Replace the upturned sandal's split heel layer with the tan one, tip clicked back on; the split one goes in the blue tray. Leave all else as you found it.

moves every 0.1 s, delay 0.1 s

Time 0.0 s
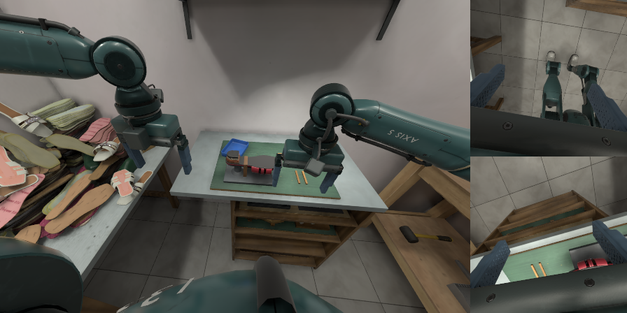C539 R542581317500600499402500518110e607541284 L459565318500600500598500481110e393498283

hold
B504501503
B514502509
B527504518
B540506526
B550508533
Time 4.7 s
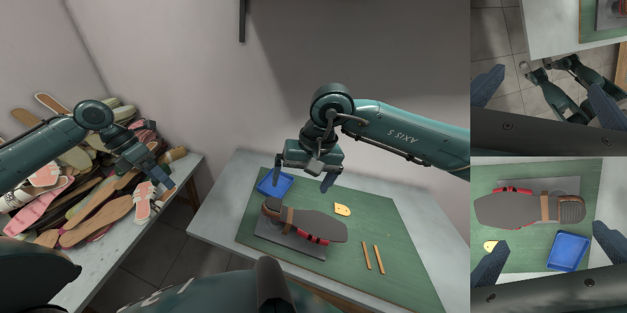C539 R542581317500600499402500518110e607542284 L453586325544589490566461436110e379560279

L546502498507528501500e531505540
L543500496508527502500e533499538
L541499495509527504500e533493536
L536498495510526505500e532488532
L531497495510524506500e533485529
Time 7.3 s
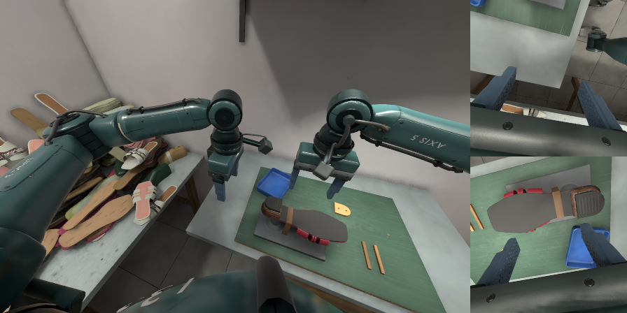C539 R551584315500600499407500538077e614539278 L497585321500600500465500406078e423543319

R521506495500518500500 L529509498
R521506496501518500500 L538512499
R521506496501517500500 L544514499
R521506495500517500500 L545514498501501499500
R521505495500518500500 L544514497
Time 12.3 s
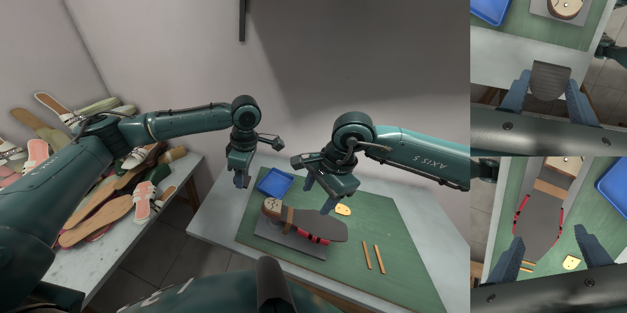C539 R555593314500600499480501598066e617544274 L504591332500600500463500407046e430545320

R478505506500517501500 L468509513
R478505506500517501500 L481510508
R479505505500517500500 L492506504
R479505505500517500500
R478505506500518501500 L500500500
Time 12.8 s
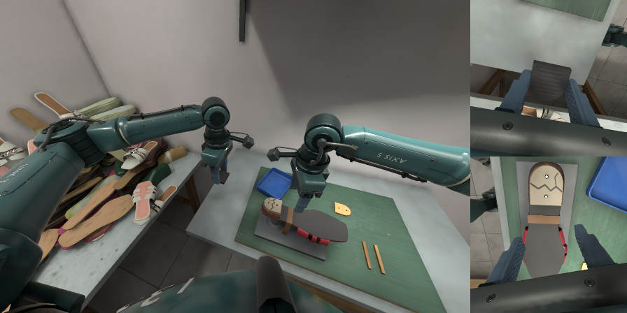C539 R543596318500600500512500599066e609545282 L489595338500600500463500407046e418547317

R478505506500517501500
R480504505500512500500
R484503504501506500500
R491502502501502500500
hold
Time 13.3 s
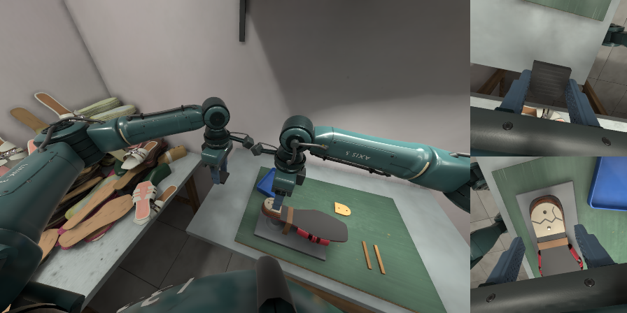C539 R532598321500600500536500593066e600547289 L489595338500600500463500407046e418547317

R500500500
hold
R500501500500500500496
R500507500
R500515501500499500500
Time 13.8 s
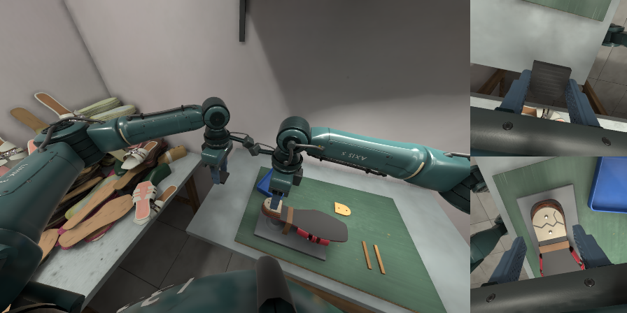C539 R531599321500600500537499593062e599547289 L489595338500600500463500407046e418547317

R500520501
R500521501500499500500
R500516500
R500509500
R500504500
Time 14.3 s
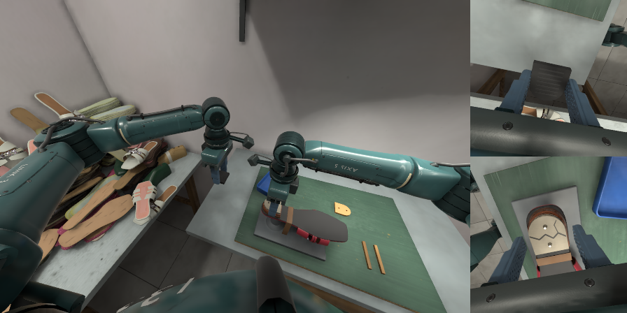C539 R531608321500600500536500593062e599551289 L489595338500600500463500407046e418547317

hold
hold
R500500500500500500473
hold
hold
hold
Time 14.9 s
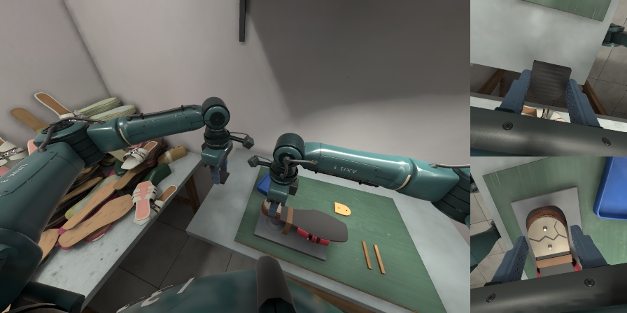C539 R531609321500600500535500593053e599552289 L489595338500600500463500407046e418547317

hold
hold
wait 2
R500493500
R500486500
R501476501500502500500
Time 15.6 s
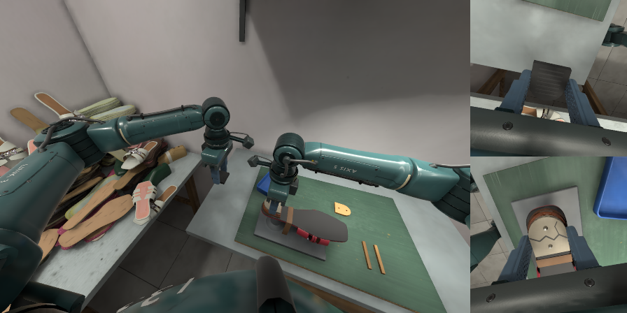C539 R531608321500600500535500594046e599552289 L489595338500600500463500407046e418547317

R502470504500505500500
R504469511499511500500
R506473518499516500500
R508479525500518500500
R509486528501519500500
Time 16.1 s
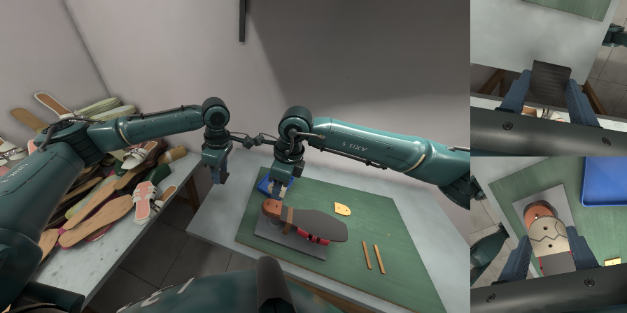C539 R533593326500600499549500587046e598545290 L489595338500600500463500407046e418547317

R510491530500519500500
R510495531500519500500
R510498532501519500500
R510502531501518500500
R510508530500518500500
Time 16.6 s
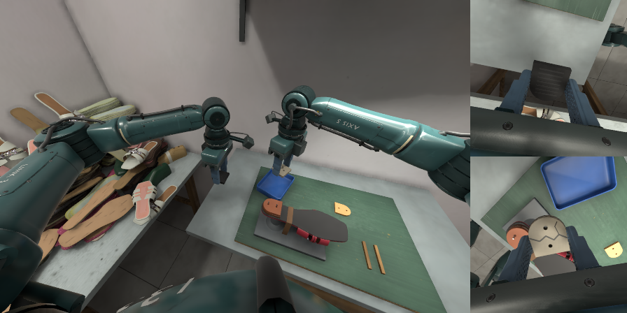C539 R538589342500600499577500564046e594542293 L489595338500600500463500407046e418547317

R510514528500519500500
R508520525501519500500
R506524521501518500500
R506528516501518500500
R504531513500519500500
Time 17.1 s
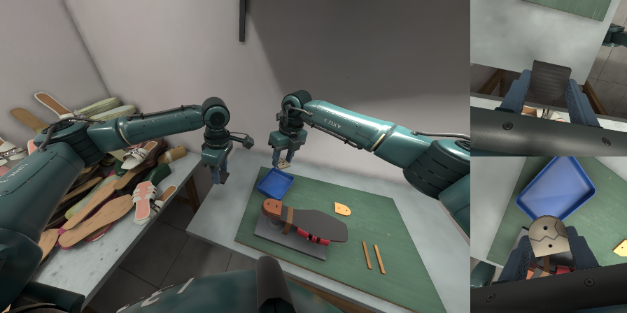C539 R543597356500600499594500534046e587545296 L489595338500600500463500407046e418547317

R503531510500519500500
R502532507501519500500
R502534505501518500500
R501535504500516500500
R500529502500510500500
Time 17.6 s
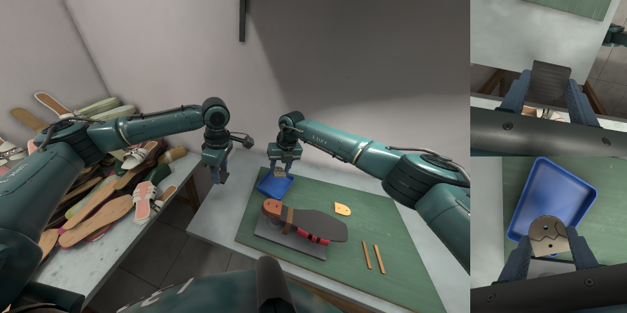C539 R545615361500600500600500499046e582553296 L489595338500600500463500407046e418547317

R500521501500505500500
R500510500
hold
R500500500
hold
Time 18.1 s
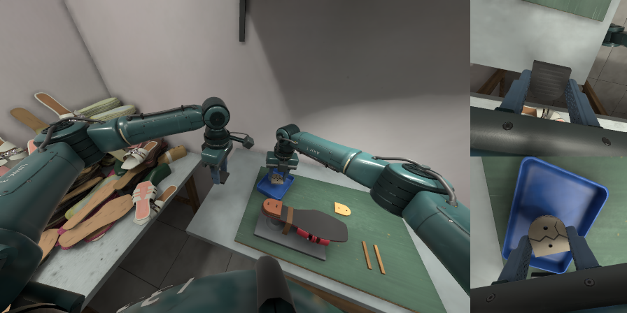C539 R545624361500600499599500489046e580558296 L489595338500600500463500407046e418547317

R500501500
R501507500
R501514500
R501518500501500500500
R501519500
R501514500
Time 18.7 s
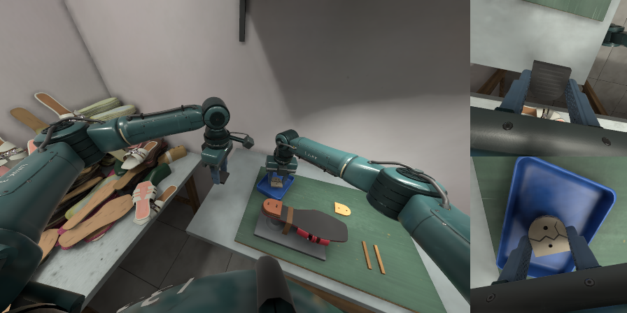C539 R545630361500600500599500489046e579560296 L489595338500600500463500407046e418547317

R499509500500500501511
hold
hold
hold
hold
hold
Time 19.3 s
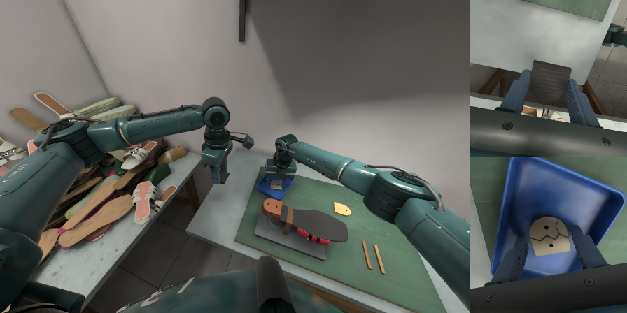C539 R545634361499600500599501489057e578562296 L489595338500600500463500407046e418547317

R501490500500501500500
R503480499500502500500
R509477496500508500500
R515480492500514500500
R518485491500518500500
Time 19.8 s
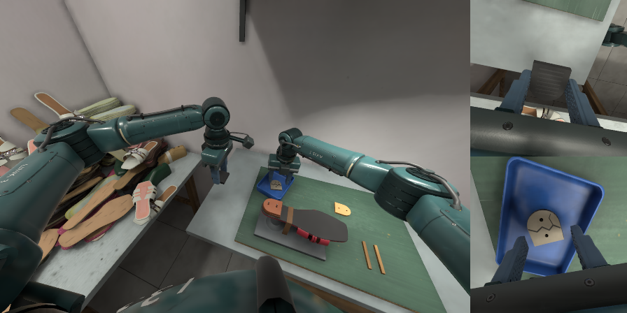C539 R548626360500600500598500481057e582559295 L489595338500600500463500407046e418547317

R518491491499519500500
R519495490499519500500
R519497490500519500509
R519499490500519500500
R519500491500519500500
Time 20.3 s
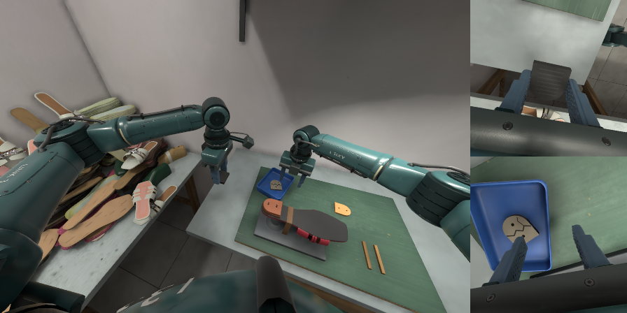C539 R558622355500600500585500448065e594557291 L489595338500600500463500407046e418547317

R519501491500518500500
R519501490500519500500
R519500490499519501500
R519500491499518501500
R519500491500518500500
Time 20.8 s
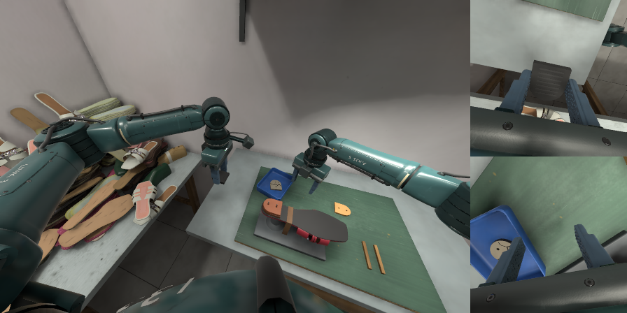C539 R568622350499600500562500421066e603558285 L489595338500600500463500407046e418547317

R519500490500519500500
R519500490500519500500
R519500490499519500500
R519500490499519500500
R518500491500518500500
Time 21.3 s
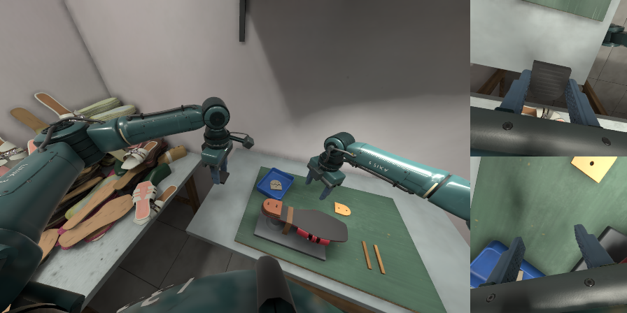C539 R579622344500600500530500405066e611558278 L489595338500600500463500407046e418547317

R519501491500518500500
R519501491500519500500
R519501490500519500500
R519501490500519500500
R519501491500519500500
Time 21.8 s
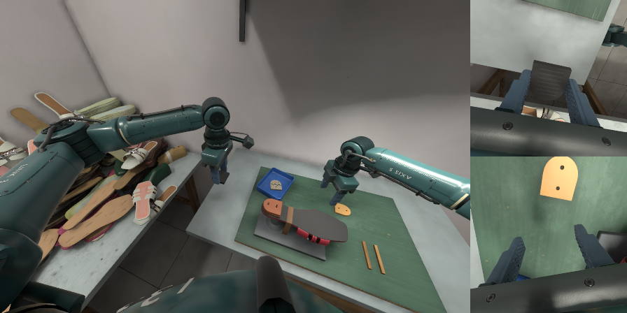C539 R589622339500600500495500400066e617558271 L489595338500600500463500407046e418547317

R519502491500518500500e509497488
R520503490500518500500e509496488
R521504489500518501500
R520507490500513501500
R516508492500507500500
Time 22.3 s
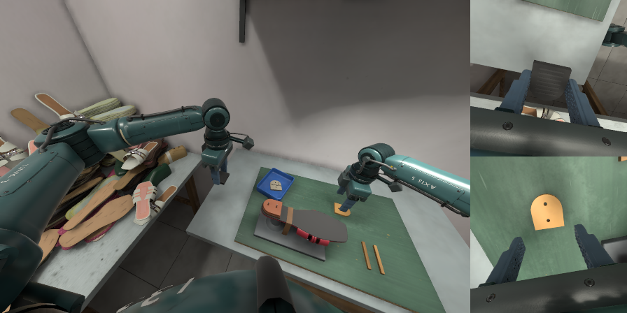C539 R600625334500600500462500407066e622558264 L489595338500600500463500407046e418547317

R509505496500503500500
hold
hold
hold
R499507500499500499496
R498514501
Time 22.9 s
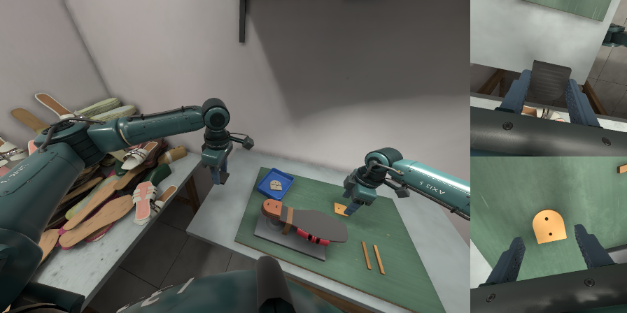C539 R603626332500600500458500409066e624558261 L489595338500600500463500407046e418547317

R498519501500499500500
R500518501
R500513500
R500508500
R500504500
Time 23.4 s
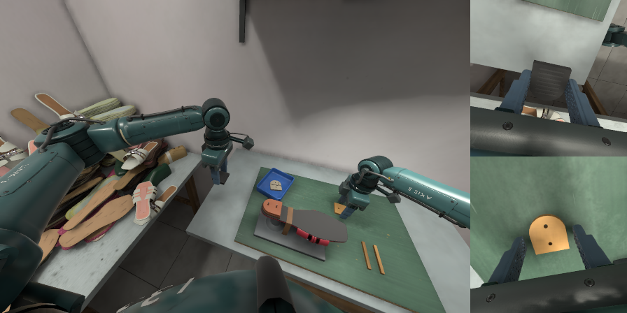C539 R602635332500600500459500409062e622561262 L489595338500600500463500407046e418547317

hold
hold
R500500500500500500473
hold
hold
hold
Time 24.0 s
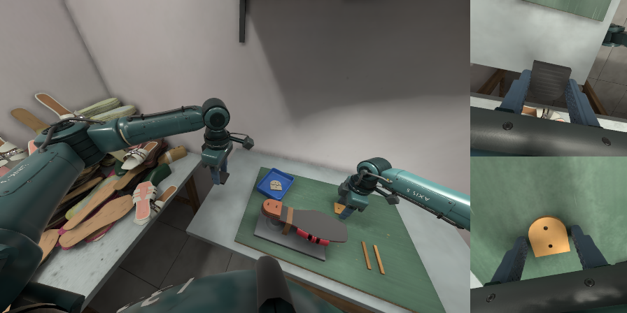C539 R602636332500600500459500409054e622562262 L489595338500600500463500407046e418547317

hold
hold
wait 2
R500490500500499500500
R499479499500497500500
R498473499500491500500
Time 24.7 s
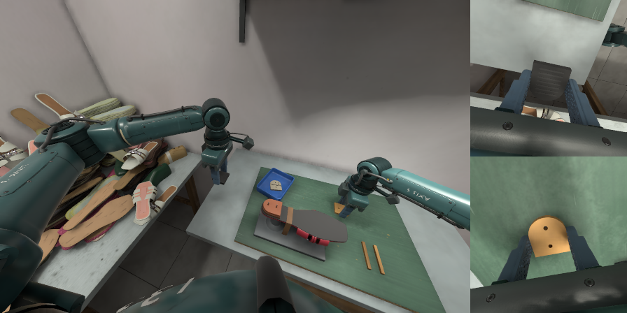C539 R602634332500600500460500409046e622561262 L489595338500600500463500407046e418547317

R497473499500485500500
R497476500500482500500
R496481500499482500500
R495484499499482500500
R494484499500481500500
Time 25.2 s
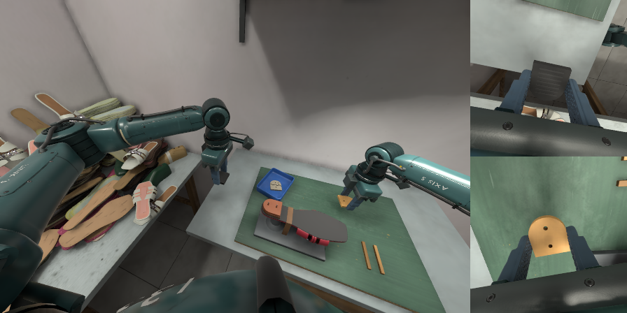C539 R601621332500600500484500401046e624556261 L489595338500600500463500407046e418547317

R494484499500481500500
R493485499500481500500
R492486498500481500500
R491486499500482500500
R490487498500482500500
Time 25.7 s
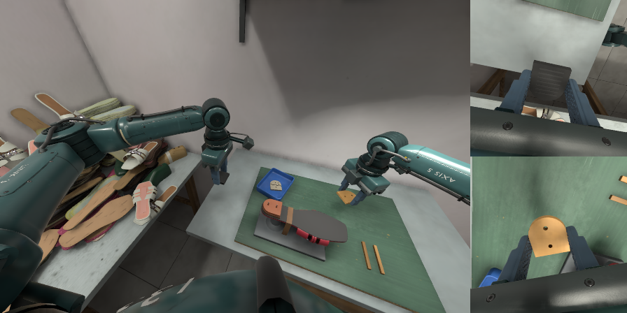C539 R597613331500600500520500402046e624553262 L489595338500600500463500407046e418547317

R489488498500481500500
R488488498500481500500
R487489498500481500500
R486491498500481500500
R486492498500482500500e498494505
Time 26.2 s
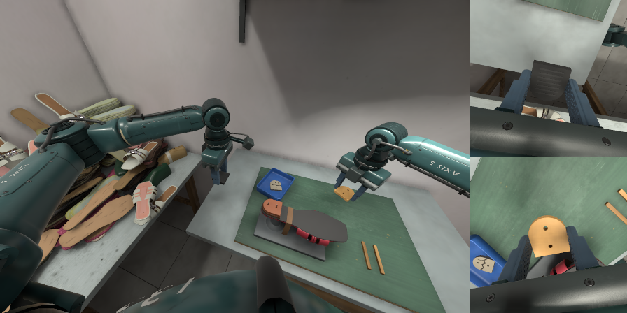C539 R591606330500600500553500415046e624551263 L489595338500600500463500407046e418547317

R486492497500482500500
R486493497500481500500
R485494497500481500500
R484495498500482500500
R484495498500482500500
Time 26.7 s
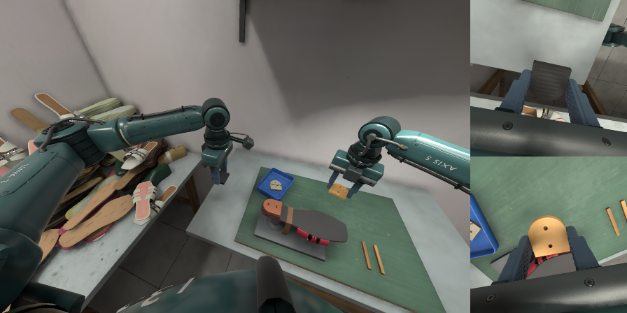C539 R583602329500600500579500439046e623549265 L489595338500600500463500407046e418547317

R484496497500481500500
R484497497500481500500
R483498497500481500500
R484498497500482500500
R484498498500482500500
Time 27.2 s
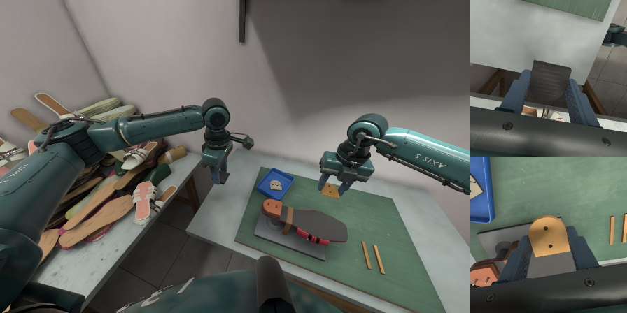C539 R574600328500600500595500470046e621549269 L489595338500600500463500407046e418547317

R483499498500481500500
R483500497500481500500
R484500497500481500500
R484500497500482500500
R483500497500482500500
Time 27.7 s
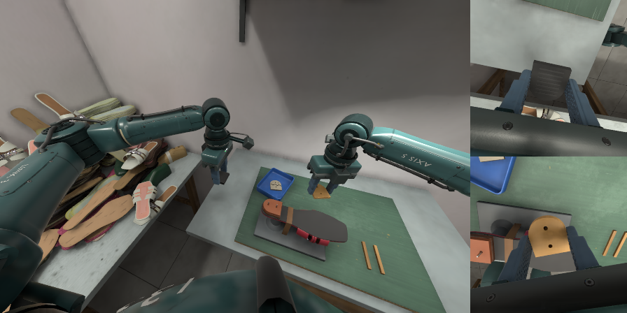C539 R566600326500600500600500505046e618549273 L489595338500600500463500407046e418547317

R483500498500481500500
R484500498500481500500
R484500497500482500500
R484500497500482500500
R483501497500481500500
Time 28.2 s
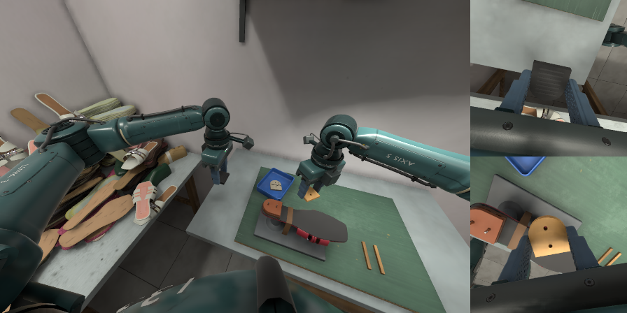C539 R557600325500600500592500539046e614549277 L489595338500600500463500407046e418547317

R483501497500481500500
R484501497500482500500e492496508
R484500497500482500500
R483500498500481500500
R484501498500481500500
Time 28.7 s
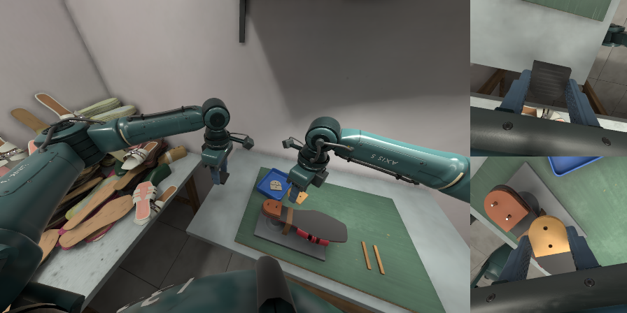C539 R547600324500600500573500569046e609549281 L489595338500600500463500407046e418547317

R484501497500482500500
R482501497500482500500
R479502497500482500500
R477504496500485500500
R476507496500489500500
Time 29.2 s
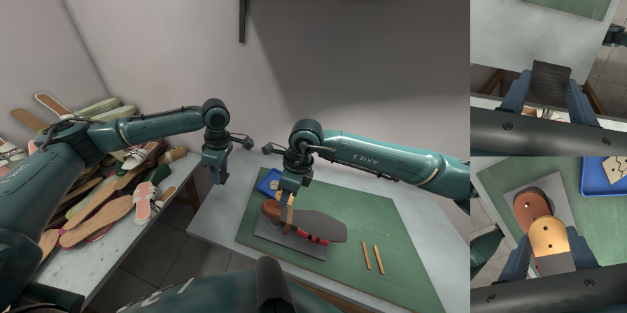C539 R538601322500600500545500589046e603549286 L489595338500600500463500407046e418547317

R485509498
R495509499
R500506499500500501500
hold
hold
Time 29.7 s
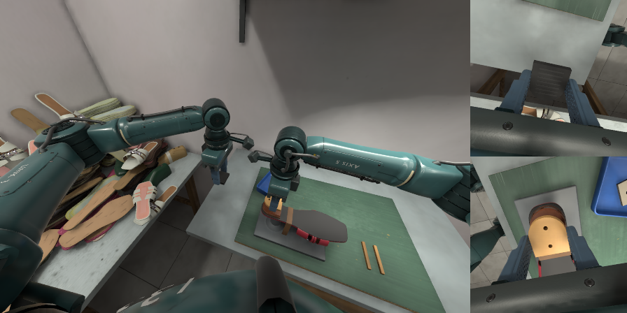C539 R531605321500600499536501593046e599551289 L489595338500600500463500407046e418547317

hold
R500501501
R500502501
R500504500
R500505500
R500506500501500499500
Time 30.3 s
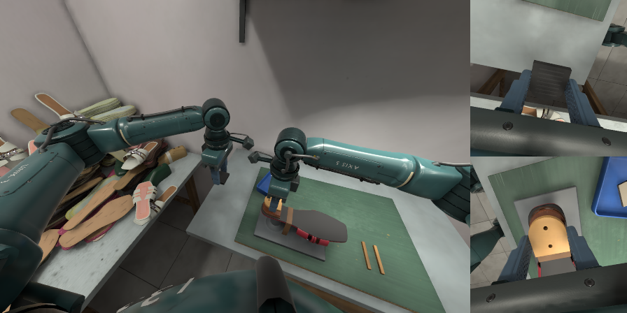C539 R531606321499600500536501593046e599552289 L489595338500600500463500407046e418547317

R500505500
R499505500500500500500
R500505500
R500505500
R500504500
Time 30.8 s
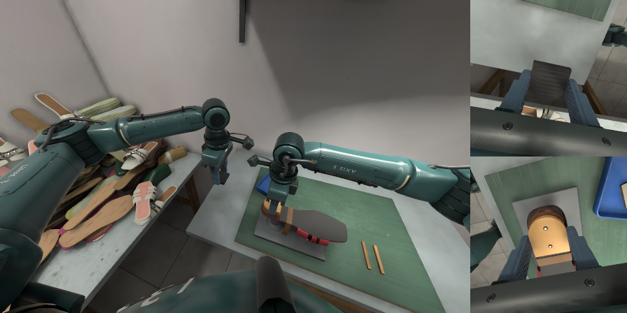C539 R531609321500600500536500593046e599553289 L489595338500600500463500407046e418547317

R500502500
hold
hold
R500501500500500500514
hold
hold
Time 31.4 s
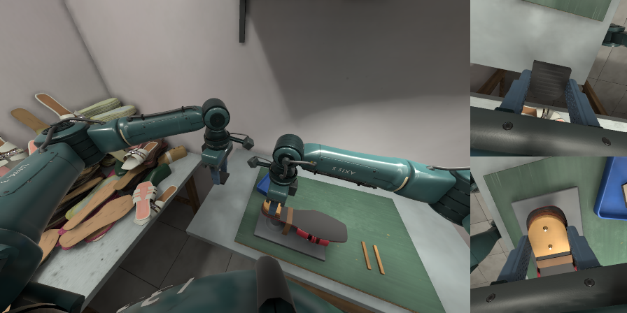C539 R531610321500600500536500593052e599553289 L489595338500600500463500407046e418547317

hold
R500495500
R500485500
R505473503 L505500498
R515464507 L514500494
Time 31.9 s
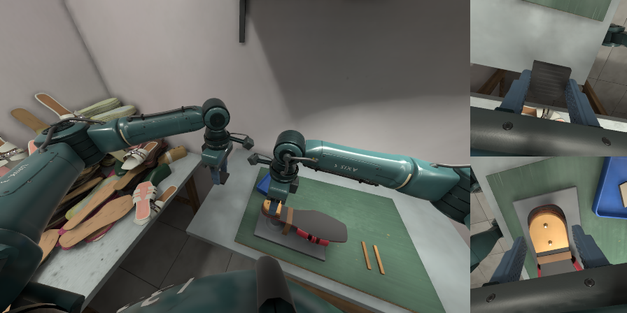C539 R531605321500600500536500593060e599552289 L489595338500600500463500407046e418547317

R528464513500500500508 L527500489
R540472518 L539500484
R547482522 L547501480
R550489524 L551502479
R549494524 L552504479
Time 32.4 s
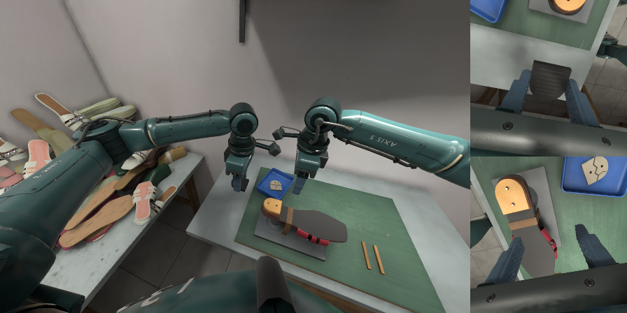C539 R550591330500600500536500593068e607544284 L508596330500600500463500407046e431548320

R547498522 L551507478
R539499518 L544511481500500499500
R528500514 L533515486
R515500508 L519515492e517503498
R506500503 L507513497e506503499
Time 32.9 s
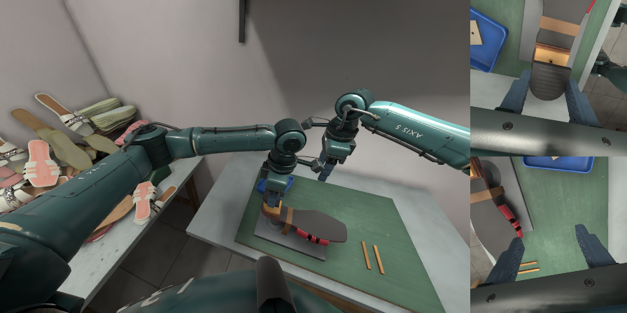C539 R570590340500600500536500593068e613543279 L530601321500600500463500407046e454551321

L501508500
hold
hold
hold
L500502500
R500500500 L500503500
